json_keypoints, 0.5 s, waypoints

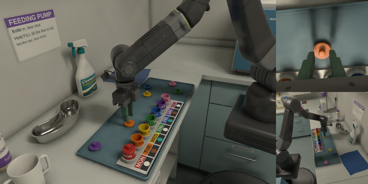R 468 353 926, 0 0 -100, 15 -99 0, 27. Camera 72 831 1371, 51 -71 -49, -83 -56 -5
{"arm": {"points": [468.2, 352.6, 1046.4, 464.5, 376.0, 926.4, 471.3, 329.5, 926.4]}}

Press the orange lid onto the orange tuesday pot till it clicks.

{"arm": {"points": [467.4, 351.8, 1026.8, 463.8, 375.0, 906.8, 470.6, 328.6, 906.8]}}
